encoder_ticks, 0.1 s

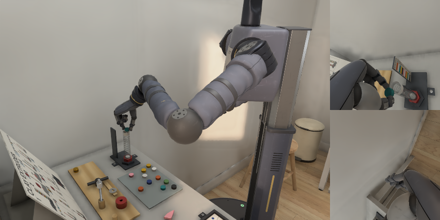R joints -60 19 -12 128 -69 -15 -124, 272 -201 95, 94 32 11, 20 -25 -95, 96, tips 15 -12 123, 21 106 124, 4 106 125, -13 107 122, -28 104 102. L joints 56 43 -69 116 36 -77 59, 524 130 186, 0 0 -100, -99 16 0, 7, tips 15 -31 125, 16 -61 126, 7 -45 65, -10 -41 58, -22 -41 52. Torso joints 726. Base. Camera 279 1027 638, 9 -92 -38, -100 -10 0
1370,2269,1913,3501,1265,1874,632,96,15,-12,123,21,106,124,4,106,125,-13,107,122,-28,104,102,2686,2543,1261,3367,2453,1175,2719,7,15,-31,125,16,-61,126,7,-45,65,-10,-41,58,-22,-41,52,726,0,0,2048

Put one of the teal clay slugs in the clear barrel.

1369,2267,1913,3501,1263,1875,632,96,15,-12,123,21,106,124,4,106,125,-13,107,122,-28,104,102,2682,2512,1254,3340,2435,1177,2724,0,16,-41,122,17,-52,123,7,-45,65,-11,-42,58,-21,-41,52,726,0,0,2048
